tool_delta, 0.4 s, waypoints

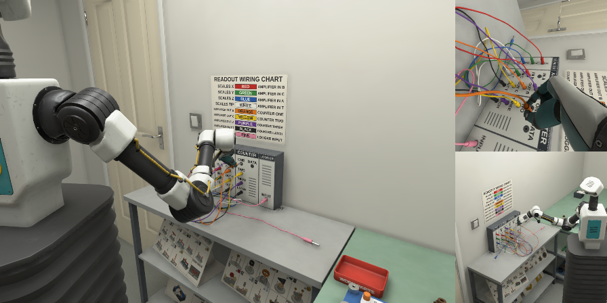R 15 380 1121, 53 73 44, -65 1 76, 1, tips 14 36 124, 17 58 126, 7 45 63, -10 43 56, -22 41 51. Base. Camera 595, -1 28 96, 100 2 0

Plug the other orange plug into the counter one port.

R493528532484501483499t503515494i502484494m500500500r500499500l501500501 B500500500
